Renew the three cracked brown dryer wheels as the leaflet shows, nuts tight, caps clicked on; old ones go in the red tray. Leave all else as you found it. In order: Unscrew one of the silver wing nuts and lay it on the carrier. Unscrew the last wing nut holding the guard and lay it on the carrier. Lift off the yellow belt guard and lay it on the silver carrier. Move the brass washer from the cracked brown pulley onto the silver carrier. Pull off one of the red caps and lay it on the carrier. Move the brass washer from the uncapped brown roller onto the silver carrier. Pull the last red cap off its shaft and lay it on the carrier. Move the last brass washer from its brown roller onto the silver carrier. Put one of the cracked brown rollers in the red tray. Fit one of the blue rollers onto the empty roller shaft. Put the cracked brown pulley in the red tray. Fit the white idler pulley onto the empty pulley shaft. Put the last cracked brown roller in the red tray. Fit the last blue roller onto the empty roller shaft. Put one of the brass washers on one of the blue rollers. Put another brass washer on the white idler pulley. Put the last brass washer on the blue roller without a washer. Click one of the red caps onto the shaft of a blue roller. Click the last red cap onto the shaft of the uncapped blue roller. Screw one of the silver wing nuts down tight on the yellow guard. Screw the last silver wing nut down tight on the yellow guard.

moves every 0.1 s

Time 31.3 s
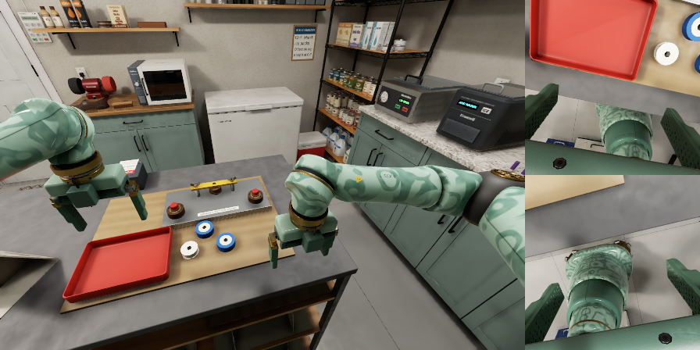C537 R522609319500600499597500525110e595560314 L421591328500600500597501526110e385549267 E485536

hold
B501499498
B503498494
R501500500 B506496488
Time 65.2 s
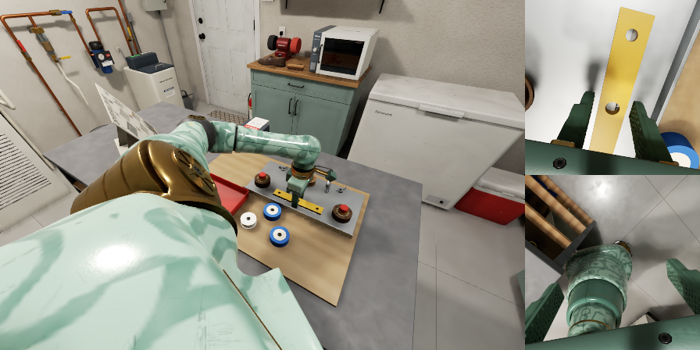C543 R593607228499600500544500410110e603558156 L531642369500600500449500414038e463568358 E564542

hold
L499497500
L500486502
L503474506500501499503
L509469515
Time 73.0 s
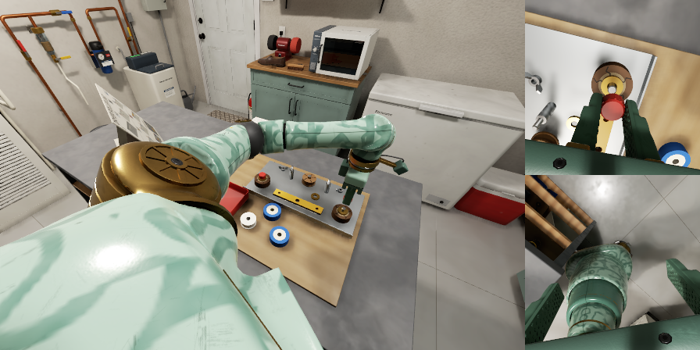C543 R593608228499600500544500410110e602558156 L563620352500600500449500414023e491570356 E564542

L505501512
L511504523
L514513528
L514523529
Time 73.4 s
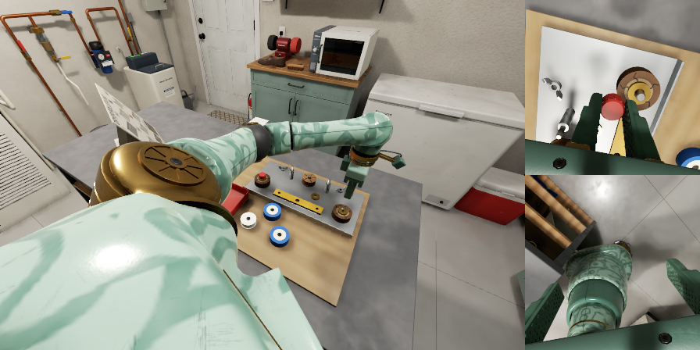C543 R593607228499600500544500410110e603558156 L568624362499600499449499414023e496571355 E564542

L511533523
L507537515
L503534508
L501528503
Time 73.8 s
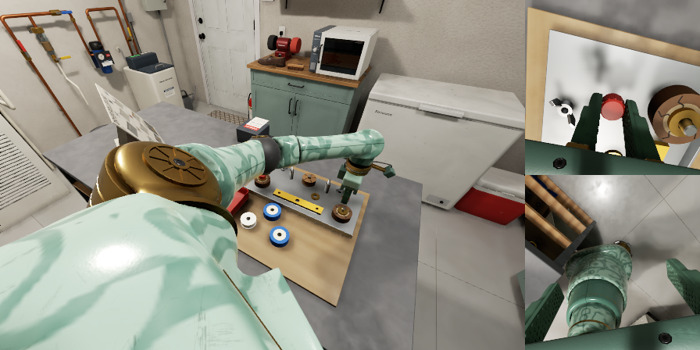C543 R593607228499600500544500410110e603558156 L571639368499600499449499414023e501577350 E564542

L500517501
L500508500501500500512
hold
hold
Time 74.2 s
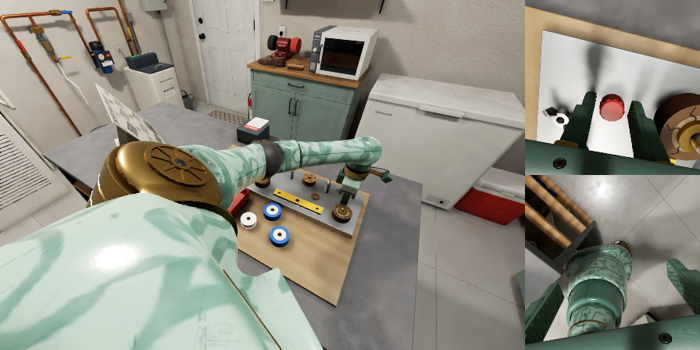C543 R593607228499600500544500410110e603558156 L571642368500600500449500414035e502579349 E564542

hold
L500496499
L499480498
L497463494500500500505
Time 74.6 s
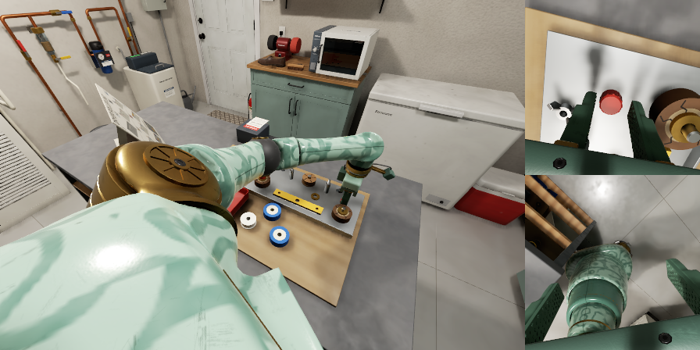C543 R593607228499600500544500410110e602558156 L571636368500600501449500414040e501578350 E564542

L491458482
L485465470
L482485466
L484503469
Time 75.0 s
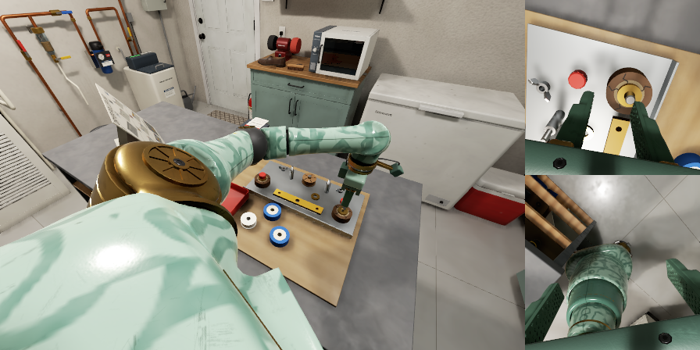C543 R593607228499600500544500410110e603558156 L565626356500600501449501414040e494573355 E564542

L491507482
L496503493499500500503
hold
hold
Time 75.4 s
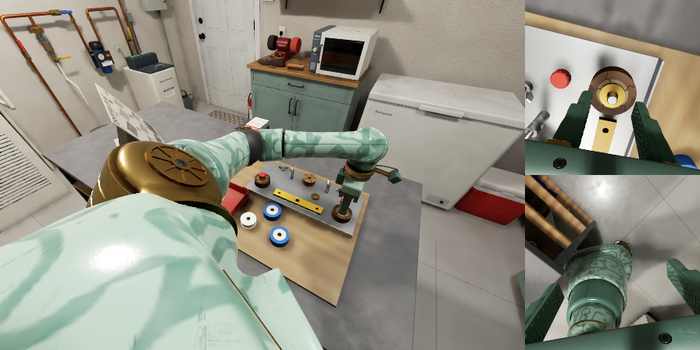C543 R593607228499600500544500410110e603558156 L563627352500600500449501414043e491574355 E564542

L500500500
hold
hold
hold
L500507500
